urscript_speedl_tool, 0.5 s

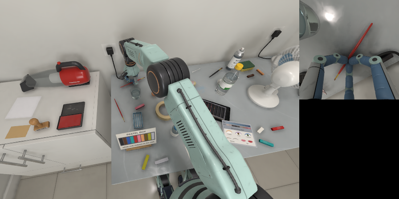R -106 626 561, -1 100 -1, -49 1 87, 3, tips 0 -12 133, 6 4 133, -7 5 133. Base. Head -10 56. Camera 635, 0 83 56, 100 0 0

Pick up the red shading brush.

speedl(in_tool([0.001, 0.001, -0.003, -0.02, 0.14, 0.41]), a=5)
rq_move(255)
set_thumb([0.000, 0.000, 0.000])
set_index([0.000, 0.000, 0.000])
set_middle([0.000, 0.000, 0.000])
set_base([0.000, 0.000, 0.000])
set_head([0.00, 0.00])
